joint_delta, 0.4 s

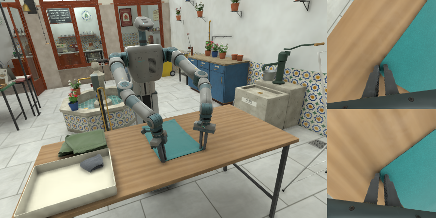R joints 71 5 -91 28 -91 68 -25, 795 -117 16, 3 11 -99, -73 68 5, 13. L joints 70 13 -88 40 84 -69 -17, 783 151 16, 4 -11 -99, -69 -73 5, 13. Torso joints 785. Base. Camera 1693 -371 728, -88 27 -39, 32 94 -7

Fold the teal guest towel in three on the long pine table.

R498507496522496498517494 L498504500512497501509495 B500500500
